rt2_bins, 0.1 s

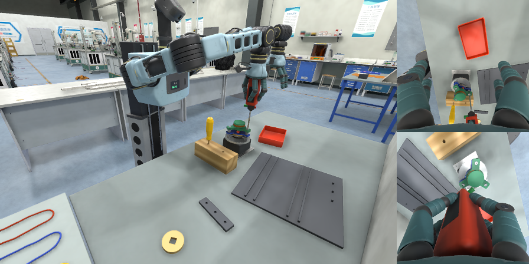R 491 -23 279, 0 1 -100, -65 76 0, 16, tips 19 -15 130, 19 17 130, -19 19 131, -19 -18 130. L 534 206 302, 0 0 -100, 94 -34 0, 112, tips 19 66 131, 19 -66 131, -19 -66 131, -19 66 131. Base. Camera 612 -778 476, -39 81 -44, 90 44 2

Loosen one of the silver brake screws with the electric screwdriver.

0 128 128 128 128 128 128 252 128 128 128 128 128 128 128 128 128 128 128 128 128 128 128 128 128 128 0 128 128 128 128 128 128 128 128 128 128 128 128 128 128 128
